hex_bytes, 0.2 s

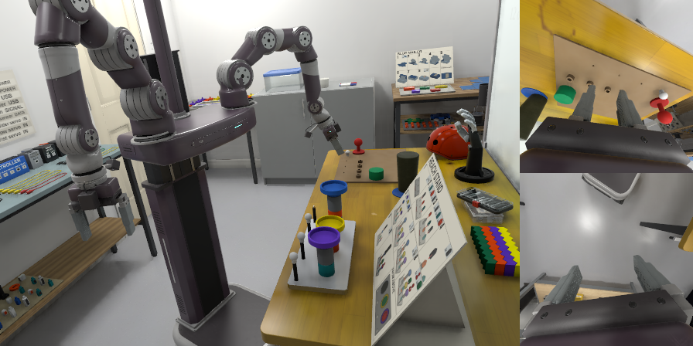R -405 382 713, 0 100 -1, 100 0 1, 94. L 277 522 1461, 39 92 -3, 9 0 100, 40. Base. Camera 1364, -5 37 93, 99 13 0

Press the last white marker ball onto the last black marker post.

800800800800800800000770A3A8807F17FE7C192E800800800
